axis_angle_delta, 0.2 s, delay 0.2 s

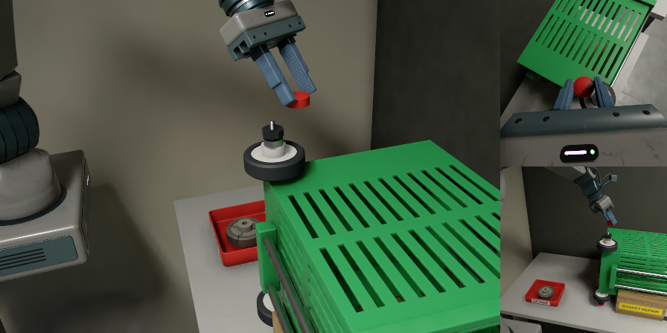R 526 -322 463, 29 -51 -81, -86 -50 0, 33. Base. Camera 307 -927 691, 20 86 -47, 96 -27 -7

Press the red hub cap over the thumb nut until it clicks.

position: -3.6 0.5 -1.5; rotation: 0.29 0.23 -0.93 1.8; gripper: 2.3
base: 0.0 0.0 0.0
